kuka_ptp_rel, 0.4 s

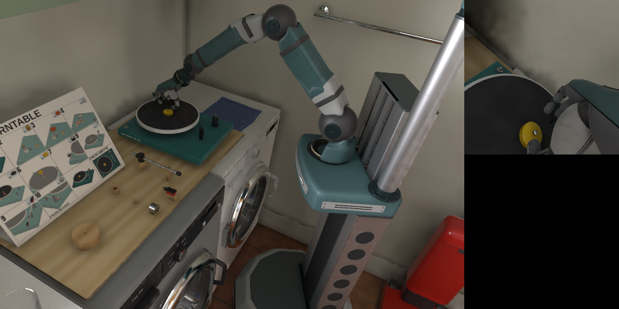R joints 30 39 93 11 0, 623 -312 978, 0 0 -100, 86 -51 0, 30, tips 16 16 107, 16 78 107, 6 44 74. Torso joints 670. Base. Camera 427 886 1678, -5 -80 -60, -100 0 9

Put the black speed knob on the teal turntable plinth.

PTP_REL {A1 -0.55, A2 -1.35, A3 -0.77, A4 2.07, A5 0.01}
